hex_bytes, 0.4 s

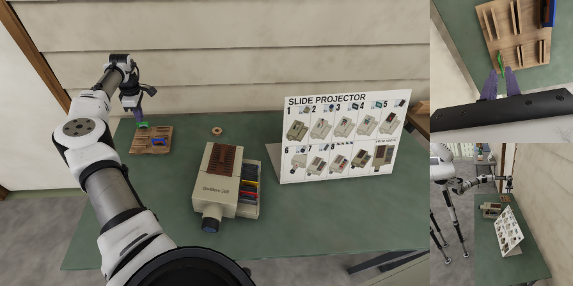R -306 530 623, -2 100 0, 5 0 -100, 17. Base. Camera 620, 0 74 67, 100 0 0

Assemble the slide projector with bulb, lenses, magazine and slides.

80E7F79567FE81C81CD8F800800800
